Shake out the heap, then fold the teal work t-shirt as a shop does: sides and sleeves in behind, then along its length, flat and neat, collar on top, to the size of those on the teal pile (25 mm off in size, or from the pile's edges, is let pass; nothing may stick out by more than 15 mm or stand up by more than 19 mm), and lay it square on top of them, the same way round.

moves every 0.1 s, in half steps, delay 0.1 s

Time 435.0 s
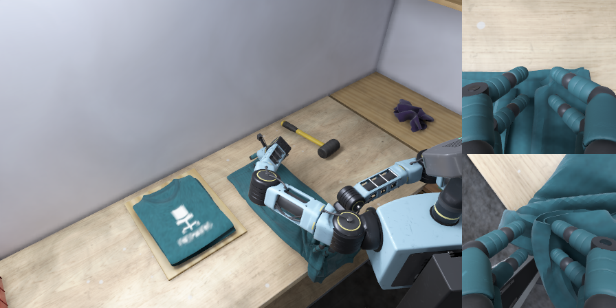C545 R566780412461588474507531595027t519478631i519521631m481521631r481479631e659723452 L518781525466579551583499555022t519519631i519481631m481481631r481519631e517714427

R501492488 L491490489t500501500i500499500m500499500r500501500
R504486494 L491484489r500501500
R505480496 L492478488t500502500i500498500m500499500r500502500
R505472497 L494474487t500501500i500499500r500501500
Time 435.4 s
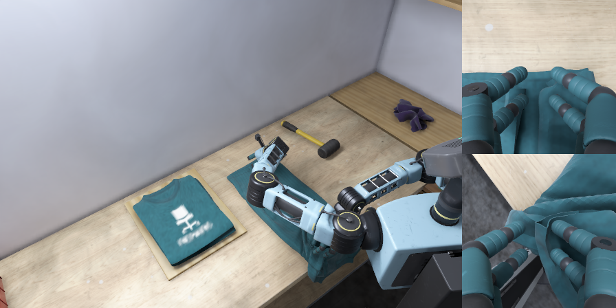C545 R566778410461588474507531595027t519478631i519522631m481521631r481479631e658722451 L516780524466579551583499555024t519520631i519480631m481480631r481520631e516713425

R506468499 L494470487t500501500i500499500m500498500r500501500e491486489
R507466501 L497470488t500501500i500499500m500499500r500501500e491486491
R510466502 L497468488e495486489
R511468504500506496500 L497472488e495490494
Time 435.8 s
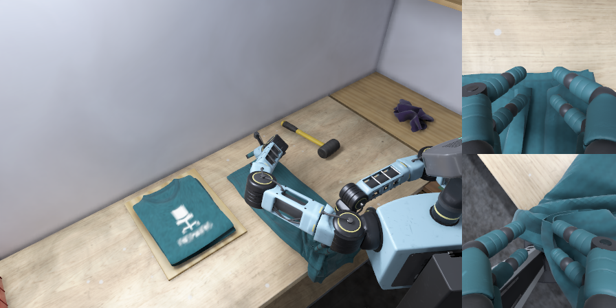C545 R566773410461588474508531595027t519478631i519522631m481521631r481479631e659720452 L515775522466579552583499555027t519522631i519479631m481478631r481521631e514711423

R510470507500514491500 L497474488497500499500
R513472509499520487500 L497478488497500497500
R516474517498524486500 L498478490494500496500
R522474525499526483500 L498480490
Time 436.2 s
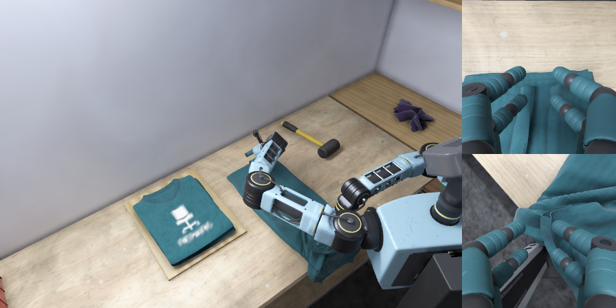C545 R568768412463590476516531594027t519478631i519522631m481521631r481479631e659717453 L514771520467580550583499555027t519522631i519478631m481478631r481522631e512709421

R525474530499526483500 L498480490494500496500
R528474538499526483500 L498482490
R530474541499526483500 L498482490494500496500
R534476546499526483500 L499482489
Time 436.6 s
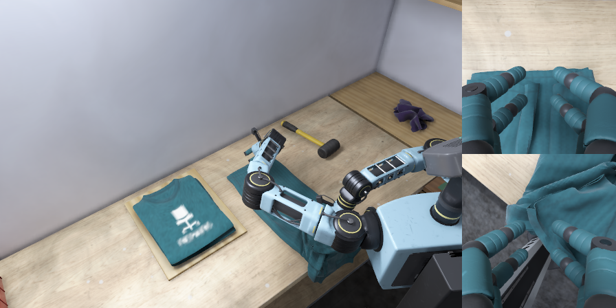C545 R572764418469593480533530589027t519478631i519522631m481521631r481479631e661713454 L513768519469582548583499555027t519522631i519478631m481478631r481522631e512708420

R534478546499526483500 L500484491497500497500
R533482544500522485500 L500486491497500497500
R529484539500520487500 L501488493497500497500
R525488535499516489500 L499490494497500497500
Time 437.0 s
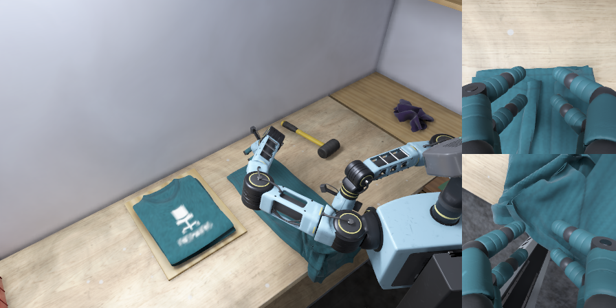C545 R578761425475595483548527583027t519478631i519522631m481521631r481479631e664710455 L513766518470584546583499555027t519522631i519478631m481478631r481522631e511707419

R521490528500512491500
R515492519499508494500 L500496496497500499500
R512494512501506497500 L502496495
hold
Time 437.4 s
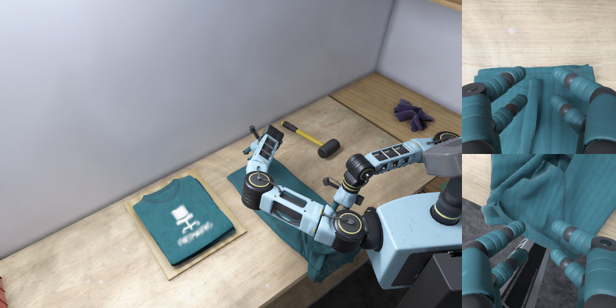C545 R581759430478596485555525580027t519478631i519522631m481521631r481479631e667708456 L513765517471585545583499555027t519522631i519478631m481478631r481522631e511707419

hold
hold
hold
L502502499
L502506499501500502500t500501500i500499500m500499500r500501500
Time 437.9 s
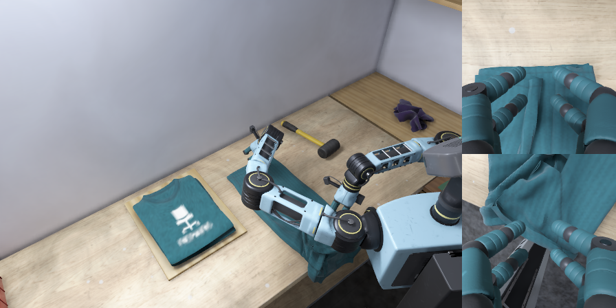C545 R581759431478596485556525579027t519478631i519522631m481521631r481479631e668708456 L513765517471585544583499555027t519522631i519478631m481478631r481522631e511707419

L500512500500502504500
L500518500501502506500
L500524500501502506500m500499500
L500526500501502506500t500501500i500499500m500499500r500501500
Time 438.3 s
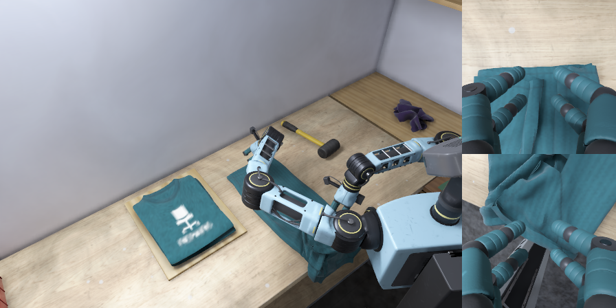C545 R581759431478596485556525579027t519478631i519522631m481521631r481479631e668708456 L512768517470584544584501555029t519523631i519477631m481478631r481523631e511707419

L500528500501502506500
L499528498501502506500i500499500m500499500
L499528498501502506500
L500526500502502508500i500499500m500499500r500501500
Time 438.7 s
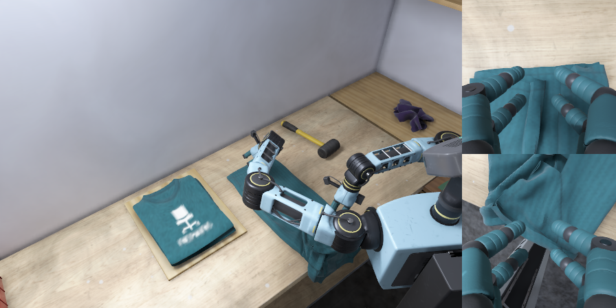C545 R581759431478596485556525579027t519478631i519522631m481521631r481479631e667708456 L512773518467583545584504554031t519524631i519477631m481477631r481523631e512709420

L500528500501502506500
L499528498501502506500
L497528499
L497526499
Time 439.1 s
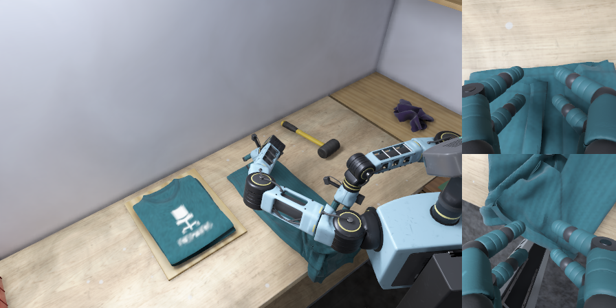C545 R581759431478596485556525579027t519478631i519522631m481521631r481479631e667708456 L511778518465582546585507553032t519524631i519476631m481476631r481524631e513711421

L499526498
L499524498
L501520497
L501514497
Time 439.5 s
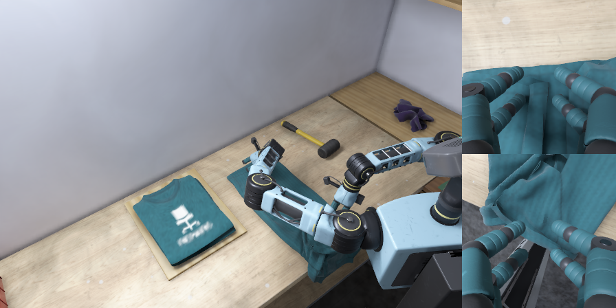C545 R581759431478596485556525579027t519478631i519522631m481521631r481479631e667708456 L511782518465582546585507553032t519524631i519476631m481476631r481524631e513712422

L501506497
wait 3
Li500501500
hold
Lt500499499i500502499m500503499r500497499
L501498497t500495499i500507498m500508498r500491498
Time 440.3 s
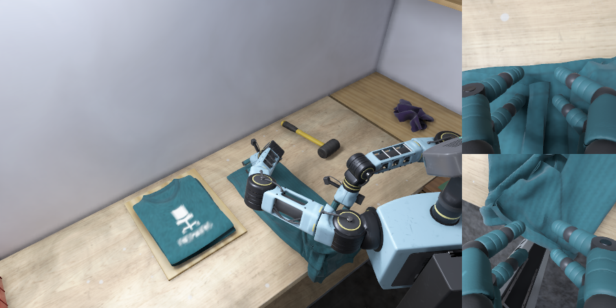C545 R581759431478596485556525579027t519478631i519522631m481521631r481479631e667708456 L511784518465582546585507553031t519524631i519476631m481476631r481524631e514713422

Lt500497500i500502500m500503500r500497500
Lt500492498i500512496m500512496r500488496
L500498496t500497501i500503501m500503501r500498501
Lt500501500i500499500m500500501r500500501
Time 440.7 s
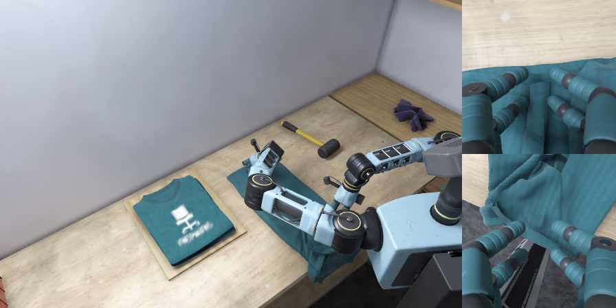C545 R581759431478596485556525579027t519478631i519522631m481521631r481479631e667708456 L510784518465582546585507553018t519518630i519483629m481484629r481516630e514713422

L500498496t500494499i500508498m500509498r500491498
Lt500499500i500501500m500501500r500499500
Lt500493498i500511497m500511496r500489496
Lt500502502i500496503m500495502r500505502
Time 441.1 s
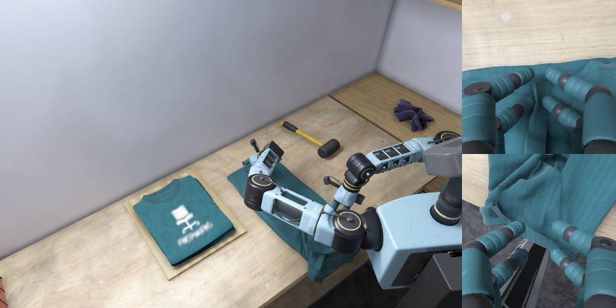C545 R581759431478596485556525579027t519478631i519522631m481521631r481479631e667708456 L510784518465582546585507553011t519515630i519487629m481488629r481512629e513713422

Lt500502501i500496502m500497501r500503501
L501498497t500499500i500501500m500502500r500498500
Lt500498500i500501500m500500501r500500501
Lt500492497i500512495m500510496r500489496
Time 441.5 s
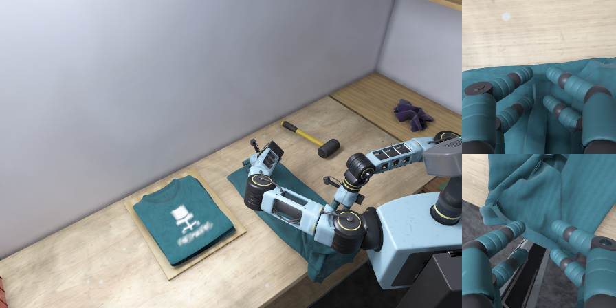C545 R581759431478596485556525579027t519478631i519522631m481521631r481479631e667708456 L510784518465582546585507553011t519514630i519487630m481488630r481512630e513713422

L501498497t500485493i500522489m500521489r500479489
Lt500501501i500498501m500498501r500502501
Lt500498500i500503499m500508497r500492497
Lt500505503i500494504m500497502r500503502
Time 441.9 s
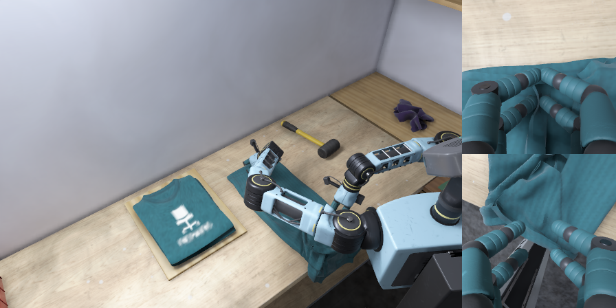C545 R581759431478596485556525579027t519478631i519522631m481521631r481479631e667708456 L510784518465582546585507553000t519509629i519494628m481491629r481508629e513713422

Lt500497499i500506498m500507497r500492497
Lt500502501i500496502m500499501r500501501
Lt500496498i500505498m500507497r500493497
Lt500499502i500499503m500496502r500503502
L501498497
Lt500499501i500500502r500503501
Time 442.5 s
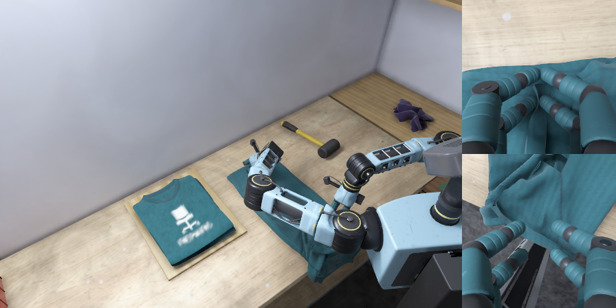C545 R581759431478596485556525579027t519478631i519522631m481521631r481479631e667708456 L510784518465582546585507553000t519508630i519494629m481491630r481508630e513713422

Lt500495500i500504500
L502498499500502500500t500495500i500505500
Lt500495500i500505500
Lt500493499i500506499
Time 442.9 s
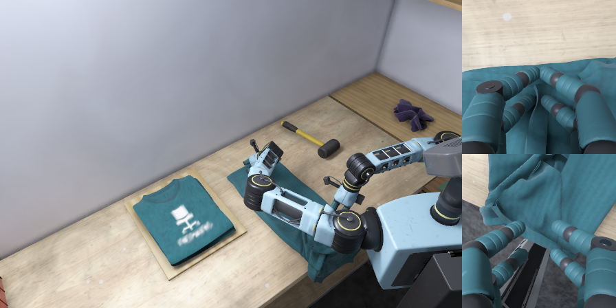C545 R581759431478596485556525579027t519478631i519522631m481521631r481479631e667708456 L510784518465582546585507552000t519507632i519494632m481488631r481510631e513713422

L501498497t500493497i500510495m500509497r500493498
Lt500485492i500522487m500521490r500481491
Lt500478486i500533477m500531481r500470482
Lt500475484i500537473m500533478r500468479
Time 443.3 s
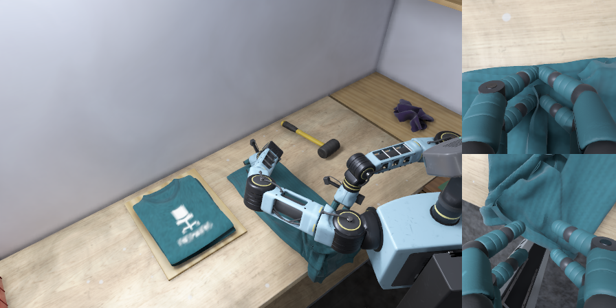C545 R581759431478596485556525579027t519478631i519522631m481521631r481479631e667708456 L510784518465582546585507552000t519505632i519494632m481491630r481508630e513713422

hold
Li500536473r500469479
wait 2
L501496497
L500490496
L499482494
L497476493
L497472493502498499500
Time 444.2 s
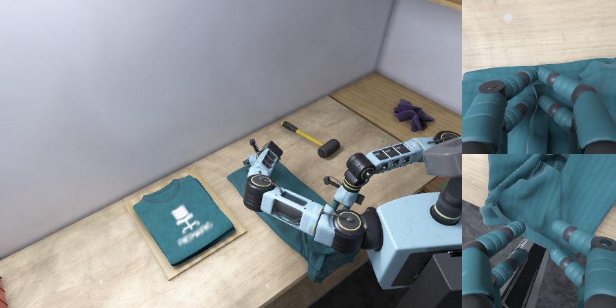C545 R581759431478596485556525579027t519478631i519522631m481521631r481479631e667708456 L509783517465582546585507552000t519504631i519495632m481491630r481507630e513713421

L494472492
L493472490501498497500
L491472489501498497500
L491472489503496497500
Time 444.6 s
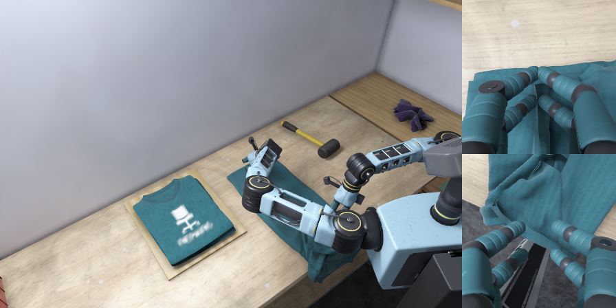C545 R581759431478596485556525579027t519478631i519522631m481521631r481479631e668708456 L508779516465582546585506553000t519504631i519495632m481491631r481507630e511712419

L490474487503496497500
L489474485503496497500
L486476484503498497500
L486476484503498497500
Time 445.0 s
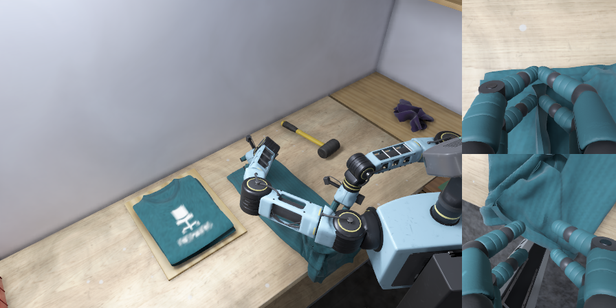C545 R581759431478596485556525579027t519478631i519522631m481521631r481479631e668708456 L506775515466582547584504554000t519504631i519495632m481492630r481507630e509710416

L484476485503498497500
L490482487503498497500
L492486488
L497492493
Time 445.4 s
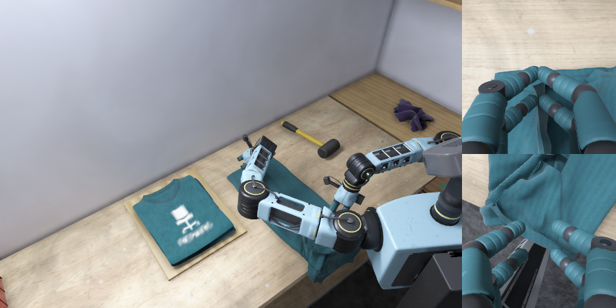C545 R581759431478596485556525579027t519478631i519522631m481521631r481479631e668708456 L503771512467582548583501555000t519504631i519495632m481492631r481507630e508710412

hold
hold
hold
hold
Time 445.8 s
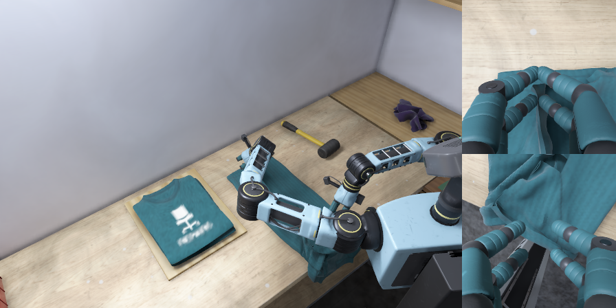C545 R581759431478596485556525579027t519478631i519522631m481521631r481479631e668708456 L503771512468582548583500556000t519504631i519495632m481492630r481507630e507710411

hold
hold
L500496496
L497492495
L491486491
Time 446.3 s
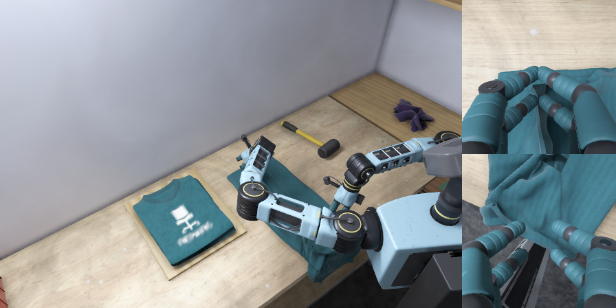C545 R581759431478596485556525579027t519478631i519522631m481521631r481479631e668708456 L503770512468582548583500556000t519504631i519495632m481492630r481507630e507710411

L485480487
L480474481499500498500
L477470478
L473470475
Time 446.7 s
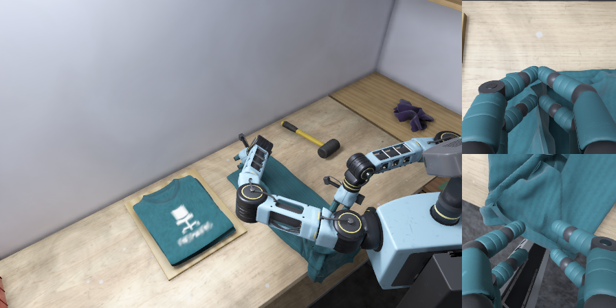C545 R581759431478596485556525579027t519478631i519522631m481521631r481479631e668708456 L500767510468582548583500556000t519504631i519495632m481492630r481507630e506709409

L471472476
L470478474
L470482474
L470488474
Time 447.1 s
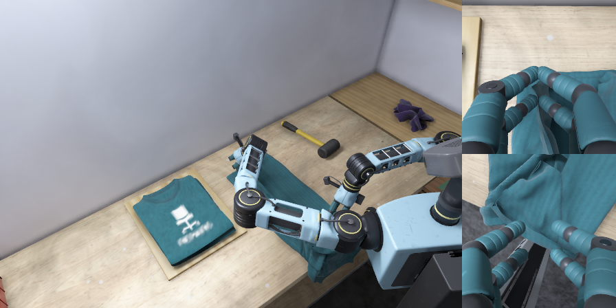C545 R581759431478596485556525579027t519478631i519522631m481521631r481479631e668708456 L494763506468582548583500556000t519504631i519495632m481492631r481507630e504709404

L470492474
L470494472
L469498470
L468498468
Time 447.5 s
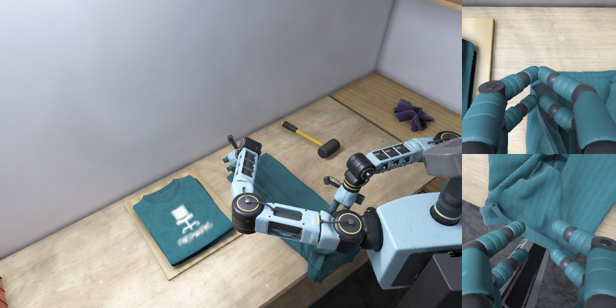C545 R581759431478596485556525579027t519478631i519522631m481521631r481479631e668708456 L489762502468582548583500556000t519504631i519495632m481492631r481507630e503709400

L467500467
L466502469
L467504471
L468508473m500533477
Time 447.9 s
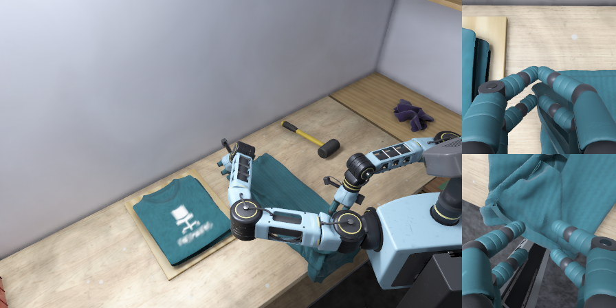C545 R581759431478596485556525579027t519478631i519522631m481521631r481479631e668708456 L483763497468582548583500556000t519504631i519495632m481491631r481506630e502710395

L471512476
L475516479
L481518482
L487514486
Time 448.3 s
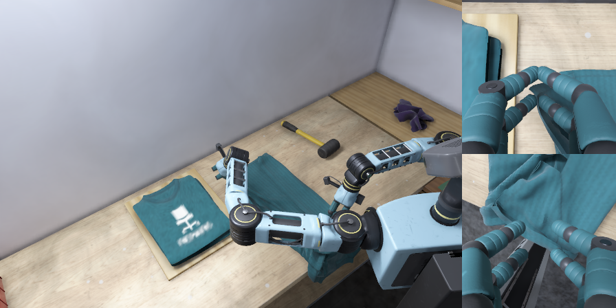C545 R581759431478596485556525579027t519478631i519522631m481521631r481479631e668708456 L478765493468582548583500556000t519504631i519495632m481491631r481506630e502710391

L493512490
hold
hold
L501498497
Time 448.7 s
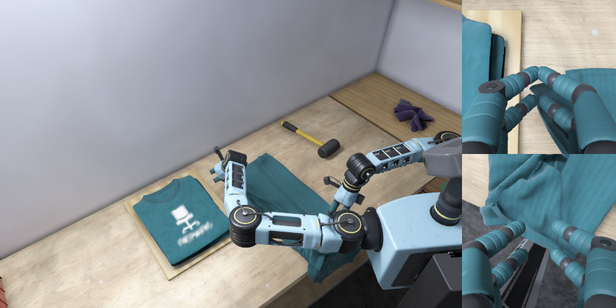C545 R581759431478596485556525579027t519478631i519522631m481521631r481479631e668708456 L476767492468582547583500556000t519504631i519495632m481491631r481506630e501711390

hold
hold
hold
hold
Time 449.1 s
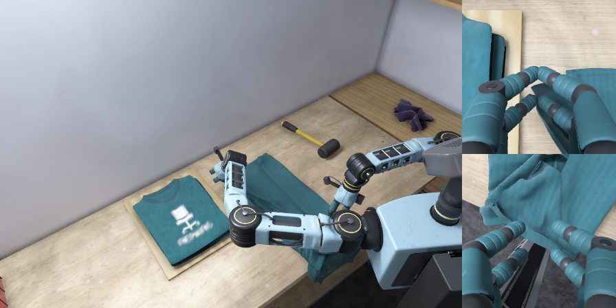C545 R581759431478596485556525579027t519478631i519522631m481521631r481479631e668708456 L476767492468582547583500556000t519504631i519495632m481491631r481506629e501711390

hold
hold
hold
hold
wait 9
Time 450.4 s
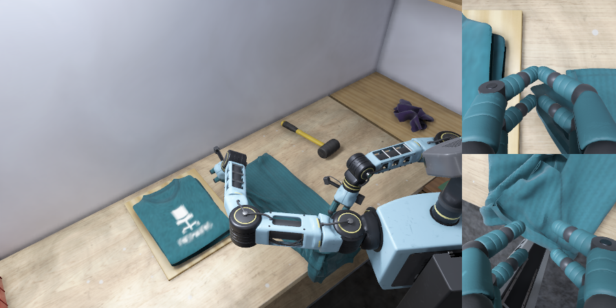C545 R581759431478596485556525579027t519478631i519522631m481521631r481479631e668708456 L476767492468582547583500556000t519504631i519495632m481491631r481506630e501711390

hold
hold
hold
hold
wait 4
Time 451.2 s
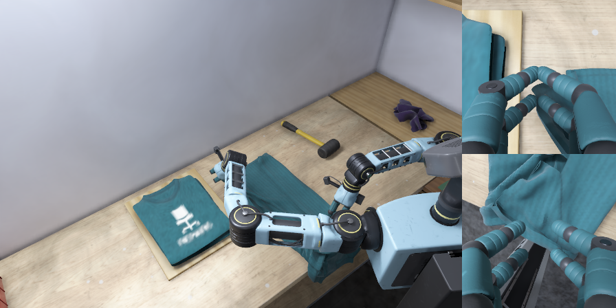C545 R581759431478596485556525579027t519478631i519522631m481521631r481479631e668708456 L476767492468582547583500556000t519504631i519495632m481492631r481506630e501711390

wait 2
L501498497
L498496496499498503500
L495496494496494506500
L491496491495492509500
L487496486494492511500
L485498483494492511500
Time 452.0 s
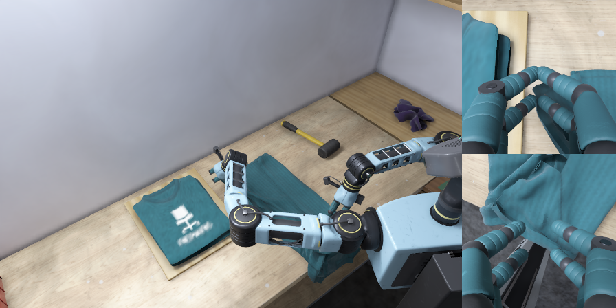C545 R581759431478596485556525579027t519478631i519522631m481521631r481479631e668708456 L475767491464582545581504558000t519504631i519495632m481492631r481506630e501711391

L483498482492492512500
L482498480492490510500
L480498481493492510500
L477500480494494507500
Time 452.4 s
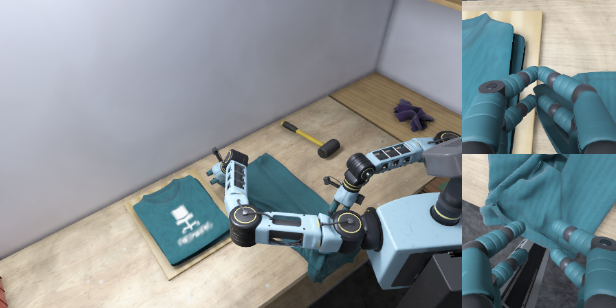C545 R581759431478596485556525579027t519478631i519522631m481521631r481479631e668708456 L471767488457581540578511562000t519504631i519495632m481492631r481506630e501711391

L474506477
L472510473499498503500
L476512476
L483510482
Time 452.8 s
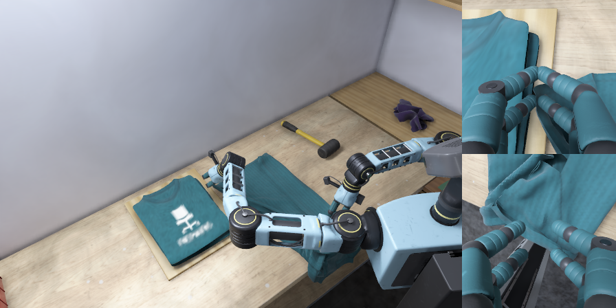C545 R581759431478596485556525579027t519478631i519522631m481521631r481479631e668708456 L467768485454581537576514563000t519504631i519495632m481492631r481506630e501711389

hold
hold
hold
hold
L504496498
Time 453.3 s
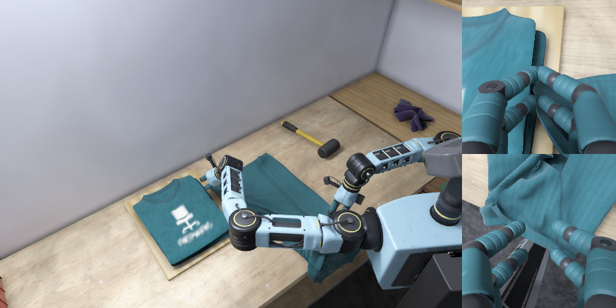C545 R581759431478596485556525579027t519478631i519522631m481521631r481479631e668708456 L465770483454581537576514563000t519504631i519495632m481492631r481506630e501711388

L507494501502502499500
L514490507503502497500
L518486511504504494500
L526482519505506491500
L532480523507508490500
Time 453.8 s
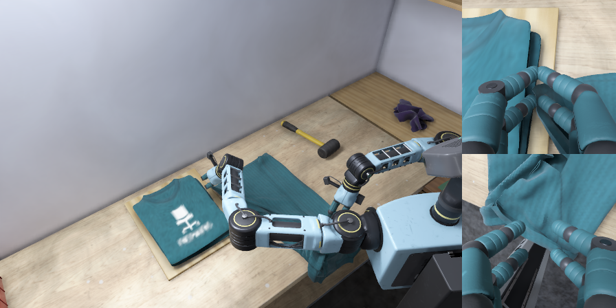C545 R581759431478596485556525579027t519478631i519522631m481521631r481479631e668708456 L467768485456581539577512562000t519504631i519495632m481492631r481506630e501711388

L536482525507510490500
L536484525508510490500
L537488527508510490500
L537492527507508490500
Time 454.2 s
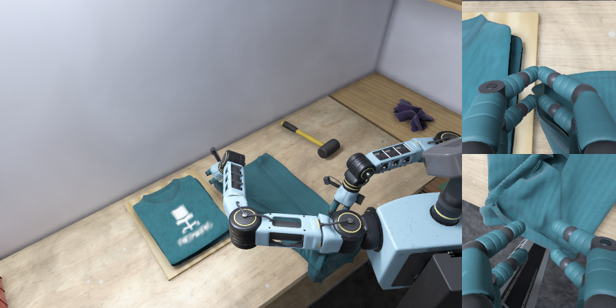C545 R581759431478596485556525579027t519478631i519522631m481521631r481479631e668708456 L472766489463582544581505558000t519504631i519495632m481492631r481506630e501711389

L538498529
L538502531
L538504531
L538506531
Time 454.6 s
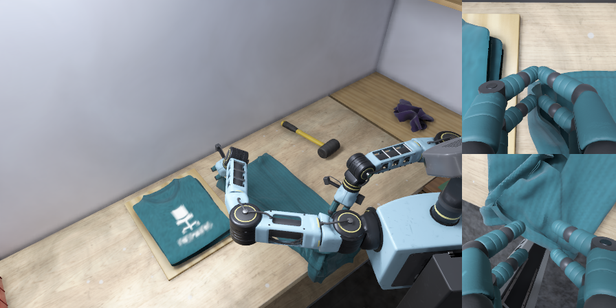C545 R581759431478597485556525579027t519478631i519522631m481521631r481479631e668708456 L478766495468582547583501556000t519504631i519495632m481492631r481506630e502711392

L538508531
L538510531
L538512529
L535514528
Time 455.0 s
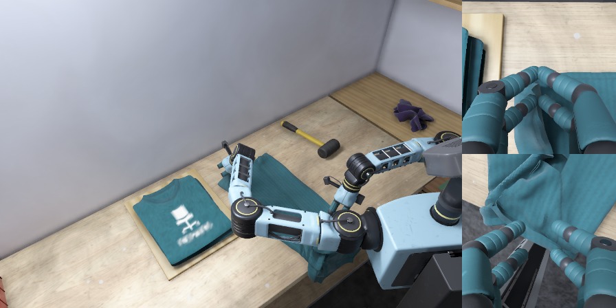C545 R581759431478597485556525579027t519478631i519522631m481521631r481479631e668708456 L484768500468582547583501556000t519504631i519495632m481492631r481506630e503711397

L534518526
L533524524502502499500
L531528523
L530532522
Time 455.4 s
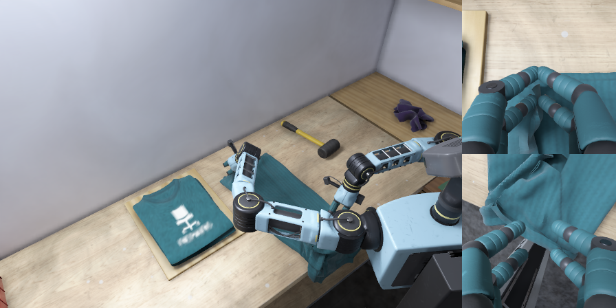C545 R581759431478596485556525579027t519478631i519522631m481521631r481479631e668708456 L490771505468582547583500556000t519504631i519495632m481492631r481506630e504711402

L527534521
L524534518
L519532513
L513526509
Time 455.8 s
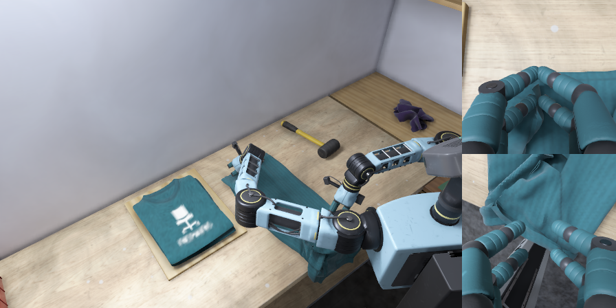C545 R581759431478596485556525579027t519478631i519522631m481521631r481479631e668708456 L494777508468582548583500556000t519504631i519495632m481492631r481506630e506713407

L509520505
L507512501
L504506500
hold
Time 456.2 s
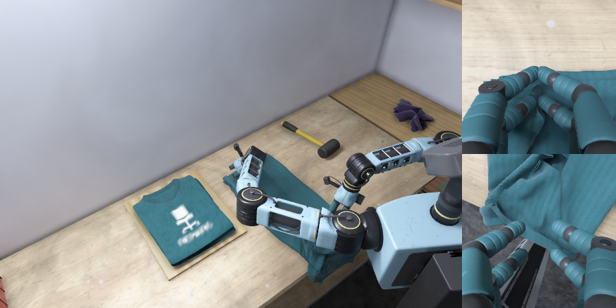C545 R581759431478596485556525579027t519478631i519522631m481521631r481479631e668708456 L495781510468582548583500556000t519504631i519495632m481492631r481506630e507714409

hold
L504498498
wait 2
L502496499
L502494504
L502492508
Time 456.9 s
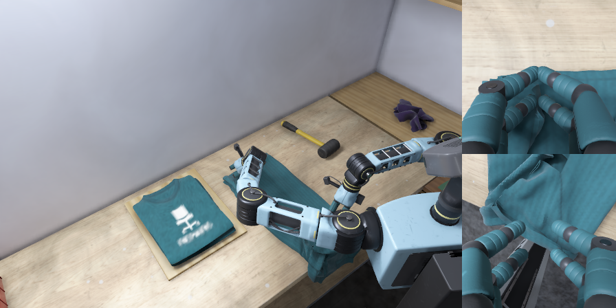C545 R581759431478596485556525579027t519478631i519522631m481521631r481479631e668708456 L495781510468582548583500555000t519504631i519495632m481492631r481506630e507714410

L501490513e507492521
L502490514e508492518
L501492517
L502494514
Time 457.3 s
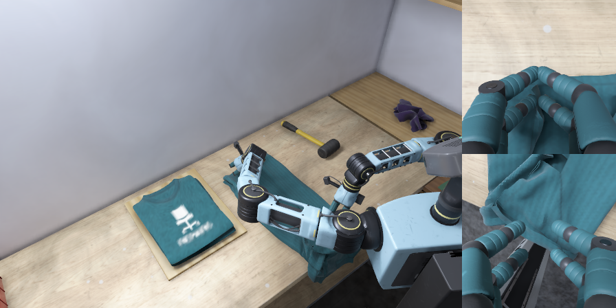C545 R581759431478596485556525579027t519478631i519522631m481521631r481479631e668707456 L495780512468582548583500555000t519504631i519495632m481492631r481506630e507713412

L502496514
L501498513
L502502514
L501506513
